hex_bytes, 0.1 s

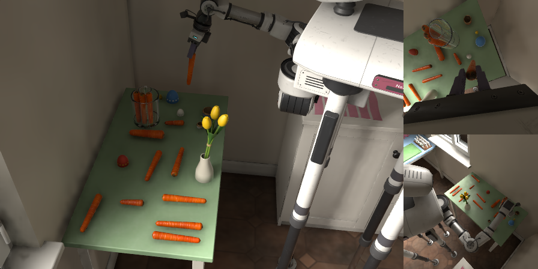R -18 858 1457, -28 96 5, 30 3 95, 24. Base. Camera 1161, 2 67 75, 100 -3 0

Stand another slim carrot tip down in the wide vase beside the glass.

84675676B7D67B484AD3E800800800
